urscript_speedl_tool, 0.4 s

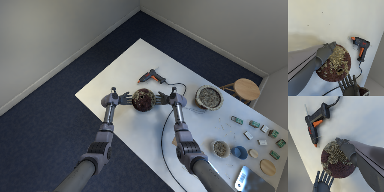R 65 825 332, -97 11 20, 16 94 30, 32, tips 55 104 75, 30 143 97, 5 158 95, -21 150 90, -44 120 88. L -67 825 331, 97 11 20, 17 -94 -30, 32, tips 55 -104 74, 30 -143 97, 5 -159 94, -21 -151 89, -44 -121 88. Base. Head 0 68. Camera 1697, 0 93 37, 100 0 0

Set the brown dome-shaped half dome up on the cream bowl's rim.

speedl(in_tool([0.012, -0.040, -0.003, 0.00, 0.00, 0.00]), a=5) # right
rq_move(210) # right
set_thumb([0.000, 0.000, 0.000]) # right
set_index([0.000, 0.000, 0.000]) # right
set_middle([0.000, -0.004, 0.004]) # right
set_ring([0.001, -0.007, 0.009]) # right
set_little([-0.002, 0.004, -0.004]) # right
speedl(in_tool([0.014, 0.040, -0.002, 0.00, 0.00, 0.00]), a=5) # left
rq_move(213) # left
set_thumb([0.000, 0.000, 0.000]) # left
set_index([0.000, 0.000, 0.000]) # left
set_middle([0.000, 0.013, 0.013]) # left
set_ring([0.002, 0.011, 0.007]) # left
set_little([0.000, 0.000, 0.000]) # left
set_base([0.000, 0.000, 0.000])
set_head([0.00, 0.00])
